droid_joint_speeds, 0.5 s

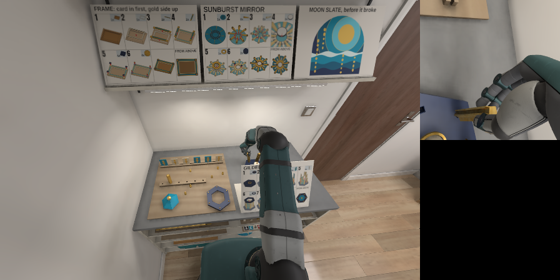R joints 7 61 70 28 -50, 711 -100 930, -14 -45 -88, 77 52 -38, 6, tips 15 35 124, 24 55 124, 7 56 124. Torso joints 748. Base. Camera 23 174 1706, 74 1 -68, 1 -100 0

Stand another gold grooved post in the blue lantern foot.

[0.06, -0.01, 0.05, -0.08, -0.09, 0.92, 0.000, -0.009, 0.002, 0.002, 0.006, 0.003, 0.000, 0.007, 0.001, 0.000, 0.000, 0.000, 0.000]
